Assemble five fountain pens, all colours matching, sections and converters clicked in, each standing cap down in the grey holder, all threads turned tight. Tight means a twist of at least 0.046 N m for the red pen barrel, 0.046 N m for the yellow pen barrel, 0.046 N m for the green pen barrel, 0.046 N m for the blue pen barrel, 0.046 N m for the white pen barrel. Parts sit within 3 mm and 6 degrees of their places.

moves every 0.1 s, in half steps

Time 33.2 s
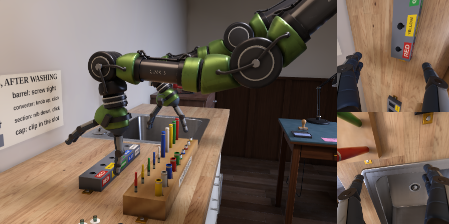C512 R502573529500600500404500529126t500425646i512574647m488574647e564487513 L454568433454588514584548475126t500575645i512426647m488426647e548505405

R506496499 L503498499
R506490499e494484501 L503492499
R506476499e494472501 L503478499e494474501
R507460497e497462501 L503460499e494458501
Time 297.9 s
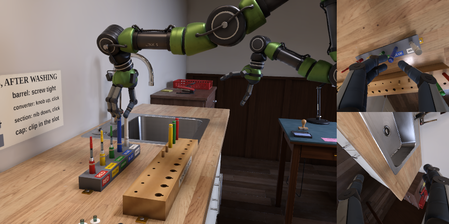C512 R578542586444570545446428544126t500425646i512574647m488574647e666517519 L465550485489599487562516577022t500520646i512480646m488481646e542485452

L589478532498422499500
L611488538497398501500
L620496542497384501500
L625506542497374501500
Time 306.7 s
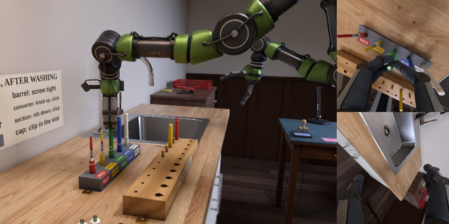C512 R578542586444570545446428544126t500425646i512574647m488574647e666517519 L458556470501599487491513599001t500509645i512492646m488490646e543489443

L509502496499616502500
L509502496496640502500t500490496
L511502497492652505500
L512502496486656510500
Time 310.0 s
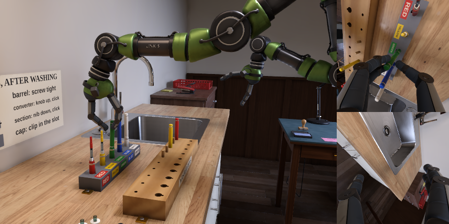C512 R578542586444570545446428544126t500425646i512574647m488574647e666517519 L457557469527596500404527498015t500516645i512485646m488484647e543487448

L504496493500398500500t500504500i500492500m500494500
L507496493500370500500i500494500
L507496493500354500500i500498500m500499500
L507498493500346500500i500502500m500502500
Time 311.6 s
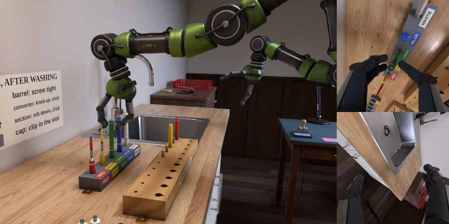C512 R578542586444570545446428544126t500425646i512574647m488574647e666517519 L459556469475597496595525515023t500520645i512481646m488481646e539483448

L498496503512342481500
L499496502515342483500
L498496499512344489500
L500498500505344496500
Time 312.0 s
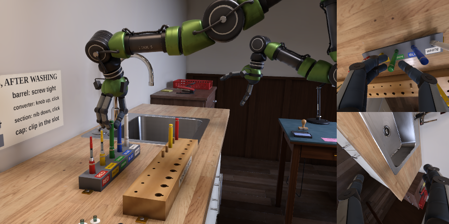C512 R578542586444570545446428544126t500425646i512574647m488574647e666517519 L459556470492599487549515586023t500520645i512481646m488481646e538482445

L499498502496344500500
L498498503486344500500
L496498502482344496500
L494498501483346494500
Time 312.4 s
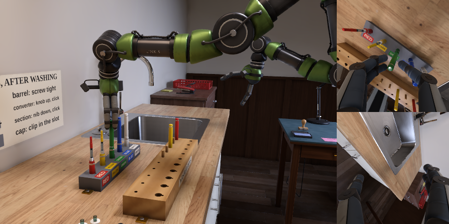C512 R578542585444570545446428544126t500425646i512574647m488574647e666517519 L458556469508598481466521592023t500520645i512481646m488481646e544489445

L494500501487364494500
L496500500495388497500
L498498499498426499500
hold
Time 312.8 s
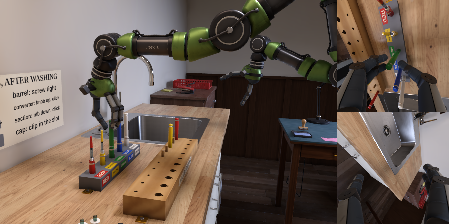C512 R578542586444570545446428544126t500425646i512574647m488574647e666517519 L457556470523596487417527549023t500520645i512481646m488481646e542487447

hold
hold
hold
hold
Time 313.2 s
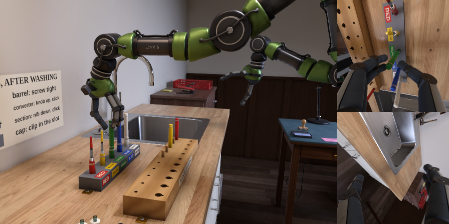C512 R578542585444570545446428544126t500425646i512574647m488574647e666517519 L457556470524596488414527544023t500520645i512481646m488481646e542487447

hold
hold
L506498499
hold
hold
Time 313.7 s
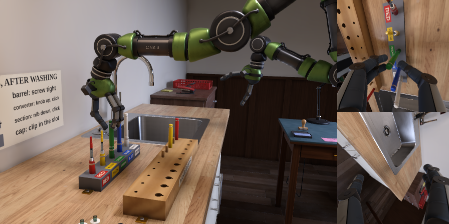C512 R578542586444570545446428544126t500425646i512574647m488574647e666517519 L458556470524596488414527544023t500520645i512481646m488481646e543487447

hold
hold
Lt500495500i500505500m500505500
L503496499500498500500
hold
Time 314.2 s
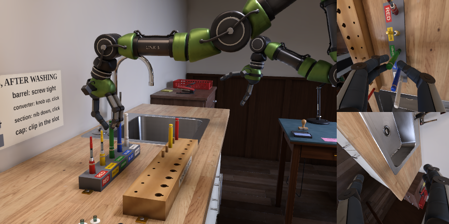C512 R578542586444570545446428544126t500425646i512574647m488574647e666517519 L458556470524596488414527543015t500517645i512484646m488484646e543487447

L503498499500496500500t500495500i500505500m500505500
Lt500495500i500505500m500505500
L503498499500500500500t500495500
L503498502500526500500t500495500i500505500m500505500
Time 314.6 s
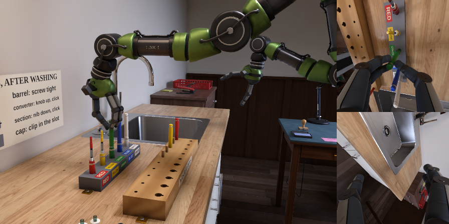C512 R578542586444570545446428544126t500425646i512574647m488574647e666517519 L458556470524596488414527543006t500512646i512488647m488488647e543487447

L505498503501556503500t500501500i500505500m500505500
L508498503504594505500t500501500i500503500m500505500
L511500502509620508500i500500499m500506499
L512500500516638508500t500494498i500503499m500502499
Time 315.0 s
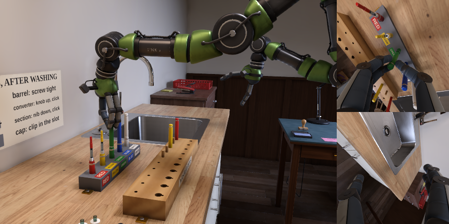C512 R578542586444570545446428544126t500425646i512574647m488574647e666517519 L458556470514597480445524580005t500514646i512490647m488492647e544489446

L510500499521646508500t500489496i500506498m500503498
L507498497521648504500t500485494i500510496m500506497
L506500499516648501500i500511495
L506500499507646500500m500508496
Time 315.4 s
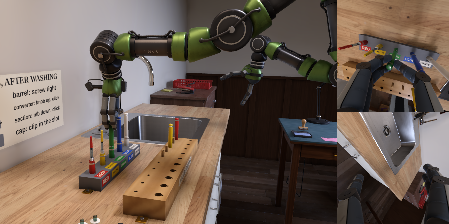C512 R578542585444570545446428544126t500425646i512574647m488574647e666517519 L459556470497599486523514596000t500509645i512490647m488493646e542487444

L507500500498646503500
L510500499489648510500i500510496
L511498497486648515500
L512498496489648517500
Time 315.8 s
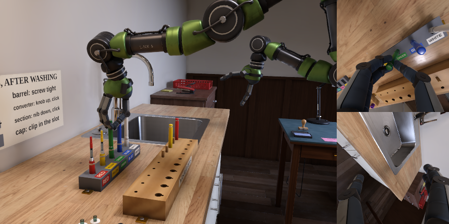C512 R578542586444570545446428544126t500425646i512574647m488574647e666517519 L459557470481598490585522547000t500509645i512490647m488494645e538481447

L509498494493646515500
L505498492497646508500
L504498490500648504500
L501498491499648502500
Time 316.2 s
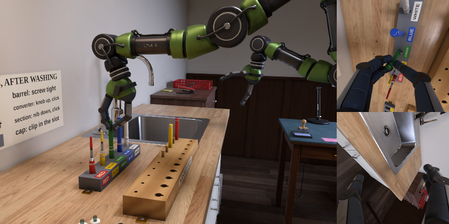C512 R578542586444570545446428544126t500425646i512574647m488574647e666517519 L460557469474596509591527470000t500509645i512490647m488494645e541484448

L500498493500648500500
L499498494498648499500
L498498496498648499500
L497498498497648501500
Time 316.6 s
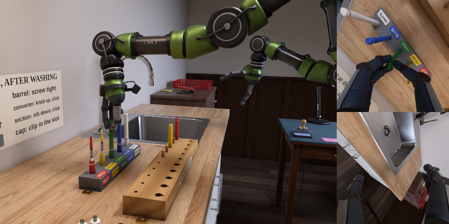C512 R578542586444570545446428544126t500425646i512574647m488574647e666517519 L459557468490596525539527412000t500509644i512490647m488494645e541485448

L497498498499648502500
L496498500499648502500
L496498500499648502500
L494498501499648502500
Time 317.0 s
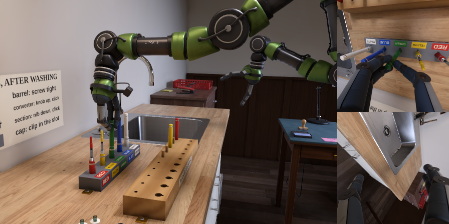C512 R578542585444570545446428544126t500425646i512574647m488574647e666517519 L458557468511596525461527412000t500509644i512490647m488494645e542486448

L495498504499648502500
L497498505500646500500
L499498506499644502500
L500498504499628502500
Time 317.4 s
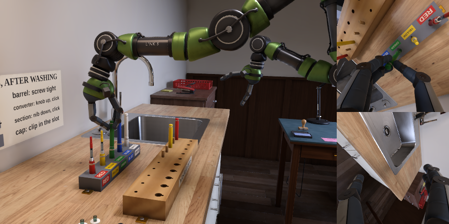C512 R578542586444570545446428544126t500425646i512574647m488574647e666517519 L458557469526596509409527469000t500509644i512490647m488494645e542486448

L501498503501606503500
L502498501502568501500
L502498501502536501500
hold
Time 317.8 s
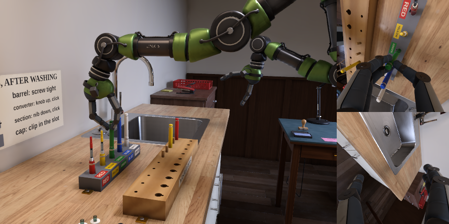C512 R578542586444570545446428544126t500425646i512574647m488574647e666517519 L457557469527596498404527505000t500508644i512490647m488494645e543487447

hold
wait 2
L504496498500498500500t500492496i500509496m500505498
Lt500500499i500502498m500498500
L504494498500494500500t500509500i500494499m500490501
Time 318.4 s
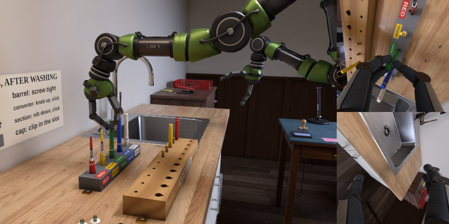C512 R578542586444570545446428544126t500425646i512574647m488574647e666517519 L457557469527596499404527505000t500509644i512490647m488493645e543487447

L503496499500486500500t500511501i500491500m500487501
L502496497500462500500t500511501i500491500m500487501
L503498495500432500500t500506501i500493500m500488501
L504496493500398500500m500493501
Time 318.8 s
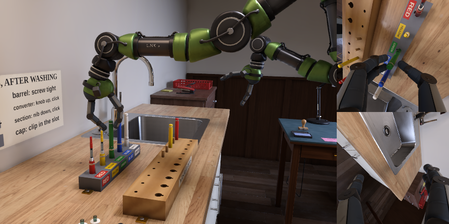C512 R578542586444570545446428544126t500425646i512574647m488574647e666517519 L458556469527596503404527489023t500520645i512480647m488481646e543487447

L507498493500370500500i500499500m500499500
L507498493500354500500i500502500m500502500
L507498493500346500500i500502500m500503500
L509498494498344499500
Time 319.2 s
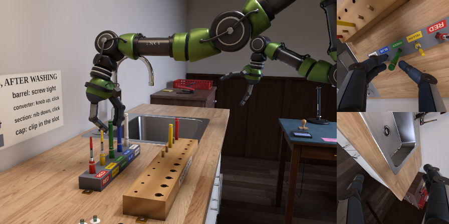C512 R578542586444570545446428544126t500425646i512574647m488574647e666517519 L458556468517596521439528426024t500521645i512480647m488480647e543487448

L510498495498344499500
L511498497498344499500
L510498499497344501500
L511498502498342499500
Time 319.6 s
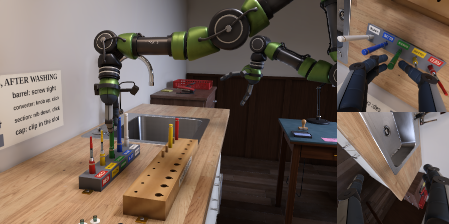C512 R578542586444570545446428544126t500425646i512574647m488574647e666517519 L459556468495596527518528406023t500521645i512481647m488481647e542486448

L511498502498342499500
L510498504500344500500
L507496504500344500500
L507498504499344497500
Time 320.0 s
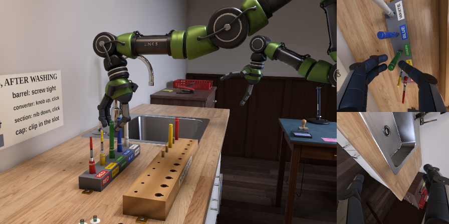C512 R578542586444570545446428544126t500425646i512574647m488574647e666517519 L459556469476596513584528454023t500521645i512481647m488481647e541485448

L504498505501344494500
L501498506503344488500
L500498504506344483500
L498496503512342481500
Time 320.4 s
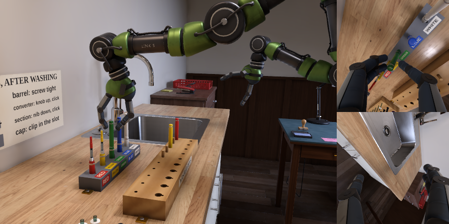C512 R578542586444570545446428544126t500425646i512574647m488574647e666517519 L459556470478597492590523536023t500521645i512481647m488481647e538481448

L499496502515342483500
L500496500512342491500
L500498500505344496500
L499498502496344500500
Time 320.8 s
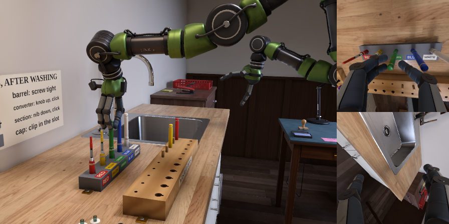C512 R578542585444570545446428544126t500425646i512574647m488574647e666517519 L459556470496599486529515594023t500521645i512481647m488481647e540485444

L498498503487344499500
L498498503482344496500
L494498501483348494500
L494498501487364494500
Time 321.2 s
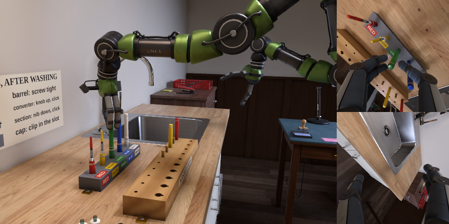C512 R578542586444570545446428544126t500425646i512574647m488574647e666517519 L458556470514597480447524581023t500521645i512481647m488481647e544488446

L496498500495388497500
L498498499498426499500
L501498498
hold
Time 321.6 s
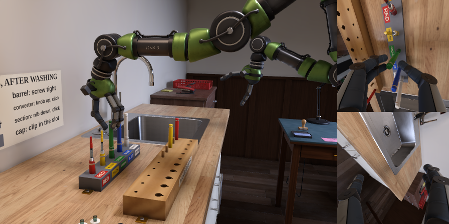C512 R578542586444570545446428544126t500425646i512574647m488574647e666517519 L457556470524596488415527545023t500521645i512481647m488481647e543487447

hold
hold
hold
L503498499500498500500t500495500i500505500m500505500
hold
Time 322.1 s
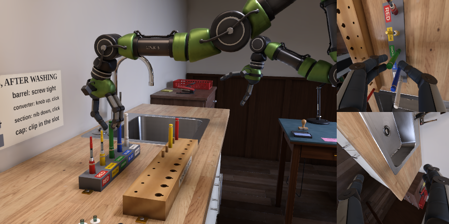C512 R578542586444570545446428544126t500425646i512574647m488574647e666517519 L457556470524596488414527544022t500520645i512481647m488481647e543487447

Lt500495500i500505500m500505500
L503498499500498500500t500495500i500505500m500505500
L503498499500496500500t500495500i500505500m500505500
L503498499500500500500t500495500i500505500m500505500
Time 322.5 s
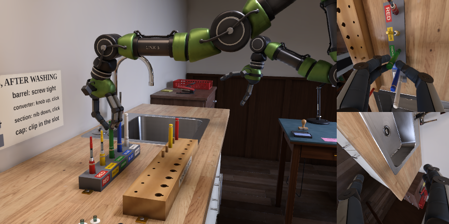C512 R578542586444570545446428544126t500425646i512574647m488574647e666517519 L457556470524596488414527542009t500514645i512487647m488487647e543487447

L504498500500526500500t500495500i500505500m500505500
L506498501502556501500t500500499i500505500m500506500
L508498503504594505500t500501500i500500499m500506500
L511500502509620508500t500496499i500503499m500503499
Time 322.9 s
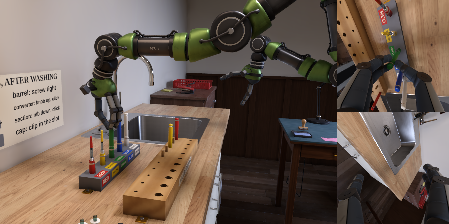C512 R578542586444570545446428544126t500425646i512574647m488574647e666517519 L458556470520596483426526562005t500513646i512490647m488491648e543488447

L511500502515638509500t500490497i500505498m500504498
L510500499521646508500t500486494i500509497m500506496
L508500498521648504500t500487494i500510496m500508496
L507500497516648501500i500510496m500509496
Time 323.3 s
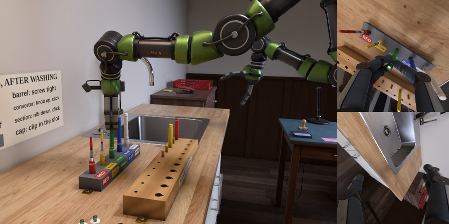C512 R578542586444570545446428544126t500425646i512574647m488574647e666517519 L459557470502599483492517598001t500509645i512491647m488492647e544489444

L506498499507648500500m500509496
L507500500496648502500
L510500499489648510500
L511500497487646513500
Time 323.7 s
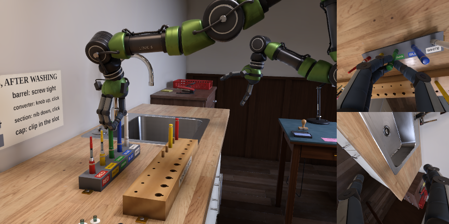C512 R578542585444570545446428544126t500425646i512574647m488574647e666517519 L459557470488599488567517572001t500509645i512491647m488492646e537480446

L512500496491646515500
L509500494493646515500
L506500490498648511500
L504498490499648506500
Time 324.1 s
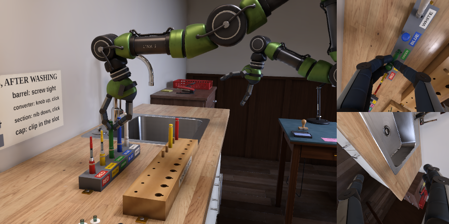C512 R578542586444570545446428544126t500425646i512574647m488574647e666517519 L460557469473596501596527499001t500509644i512491647m488492647e540484448

L501498491499648502500
L499498494498648499500
L496498495498648499500
L496498495498648499500
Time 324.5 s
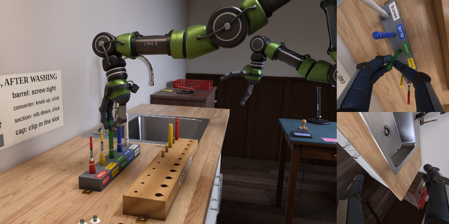C512 R578542586444570545446428544126t500425646i512574647m488574647e666517519 L459557468482596520564527428001t500509644i512491647m488492647e541484448

L498498496500648500500
L497498498499648502500
L496498500499648502500
L496498500499648502500
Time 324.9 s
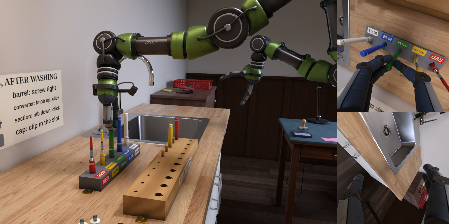C512 R578542585444570545446428544126t500425646i512574647m488574647e666517519 L458557468503596527490527404001t500509644i512491647m488492647e541485448

L496498502499648502500
L496498502499646502500
L497498505499646502500
L499498506499644502500
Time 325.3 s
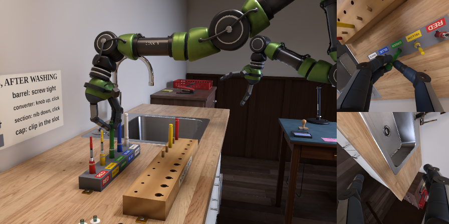C512 R578542586444570545446428544126t500425646i512574647m488574647e666517519 L458557469522596516423527443001t500509644i512491647m488492647e542486448

L500498504499628502500
L500498504501606503500
L502498501502570501500
hold
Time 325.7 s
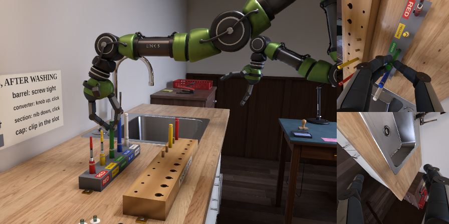C512 R578542586444570545446428544126t500425646i512574647m488574647e666517519 L457557469527596500404527500001t500509644i512491647m488492647e543487448

L503498499
hold
hold
hold
L503496499t500491496i500508496m500507496
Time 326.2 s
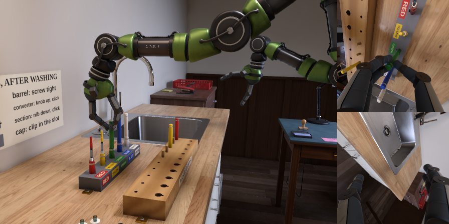C512 R578542586444570545446428544126t500425646i512574647m488574647e666517519 L457557469527596499404527506001t500509644i512491647m488492647e543487447

L503496499500498500500t500499498i500501498m500500498
L503496499500494500500t500508501i500493500m500492500
L504496498500484500500t500511501i500490500m500490500
L504496498500462500500t500511502i500490501m500489501
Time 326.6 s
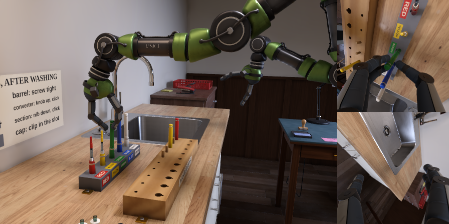C512 R578542586444570545446428544126t500425646i512574647m488574647e666517519 L457557469527596500404527501015t500517645i512484646m488485646e543487447

L503498495500434500500t500506501i500492501m500491501
L504498493500402500500i500494500
L505498492500376500500i500498500m500498500
L508498491498358499500i500501500m500501500
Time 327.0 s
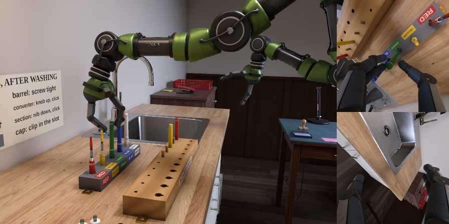C512 R578542586444570545446428544126t500425646i512574647m488574647e666517519 L458557469524596514417528451025t500520646i512478647m488478647e543487447

L507498493497350501500i500503500m500502500
L509498494497348501500m500502500
L509498496499348502500
L511498497500348500500m500501500
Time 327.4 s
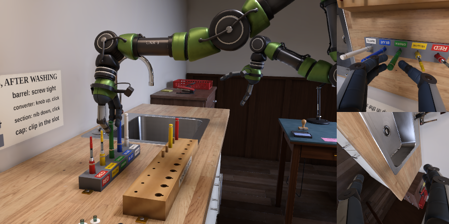C512 R578542586444570545446428544126t500425646i512574647m488574647e666517519 L459557468505596527483527405023t500520646i512481647m488480647e542486448

L511498497500348500500
L510498499498348499500
L509498501498348499500
L510498504499348497500
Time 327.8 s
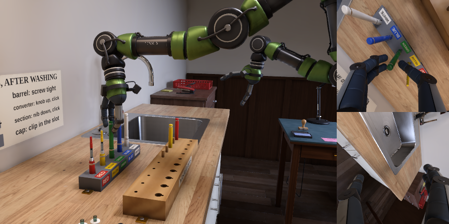C512 R578542586444570545446428544126t500425646i512574647m488574647e666517519 L459557469483596521560527425023t500520646i512481647m488481647e541485448

L508496505501348498500
L507496504501348498500
L506496506499350497500
L504498505501350491500
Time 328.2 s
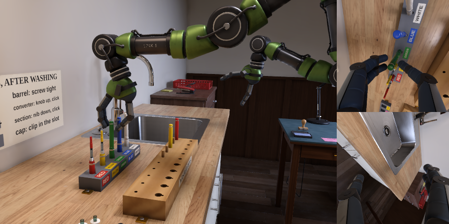C512 R578542586444570545446428544126t500425646i512574647m488574647e666517519 L460556469473596501596527496023t500520646i512481647m488481647e541484448

L501498506504348486500
L500498504509348482500
L496496502512348481500
L497496501514348485500
